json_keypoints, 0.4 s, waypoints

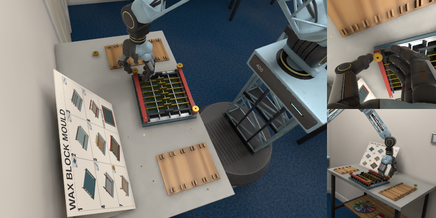R 571 -325 866, -1 0 -100, -86 51 0, 43, tips 0 -34 175, 30 32 178, 0 32 178, -30 32 178. Camera 836 243 1610, -32 -40 -86, -88 46 11
{"arm": {"points": [572.0, -324.5, 986.3, 598.2, -340.8, 866.2, 544.6, -308.6, 866.4], "thumb": [0.0, -33.7, 174.9], "index": [30.3, 32.2, 177.9], "middle": [0.0, 32.1, 178.1], "ring": [-30.3, 32.1, 177.9]}}

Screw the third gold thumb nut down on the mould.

{"arm": {"points": [572.4, -324.8, 988.0, 599.6, -342.2, 868.0, 544.7, -308.5, 868.0], "thumb": [0.0, -34.5, 175.1], "index": [30.3, 33.3, 177.9], "middle": [0.0, 33.3, 178.0], "ring": [-30.3, 33.2, 177.8]}}
